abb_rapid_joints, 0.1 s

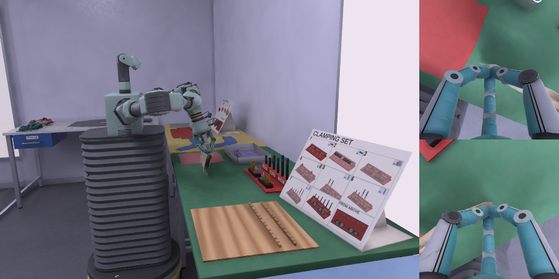R joints 120 69 -116 133 -131 101 7, 412 -353 141, 28 -14 -95, -87 -45 -19, 0, tips 0 -8 144, 6 2 144, -9 4 145. L joints 102 -10 -95 95 123 -113 -71, 423 -129 140, 29 11 -95, 82 -55 19, 2, tips 0 10 144, 7 -3 143, -8 -4 144. Torso joints 302. Base. Camera 175 -1733 486, 17 96 -20, 98 -18 -3
T_ROB_R: MoveAbsJ [119.6,68.6,-116.5,133.3,-131.1,100.8,6.7], vmax, fine, tool0;
T_ROB_R: g_MoveTo 0.0;
T_ROB_R: Set_thumb [0.0,-7.9,144.2];
T_ROB_R: Set_index [6.4,1.8,143.5];
T_ROB_R: Set_middle [-8.7,3.6,144.8];
T_ROB_L: MoveAbsJ [102.2,-9.9,-94.8,95.0,123.4,-112.6,-71.2], vmax, fine, tool0;
T_ROB_L: g_MoveTo 1.7;
T_ROB_L: Set_thumb [0.0,9.9,143.7];
T_ROB_L: Set_index [6.7,-3.0,142.9];
T_ROB_L: Set_middle [-8.5,-3.8,143.6];
Set_torso [301.5];
Set_base [0.0,0.0,0.0];

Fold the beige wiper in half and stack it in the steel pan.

T_ROB_R: MoveAbsJ [120.9,69.3,-115.7,134.5,-132.3,101.1,6.9], vmax, fine, tool0;
T_ROB_R: Set_thumb [0.0,0.4,139.8];
T_ROB_R: Set_index [-6.0,-3.5,135.5];
T_ROB_R: Set_middle [6.3,-3.7,135.5];
T_ROB_L: MoveAbsJ [104.3,-10.1,-95.2,96.4,123.1,-112.6,-68.6], vmax, fine, tool0;
T_ROB_L: g_MoveTo 0.0;
T_ROB_L: Set_thumb [0.0,2.0,139.5];
T_ROB_L: Set_index [-4.0,2.5,136.2];
T_ROB_L: Set_middle [3.9,2.1,136.1];
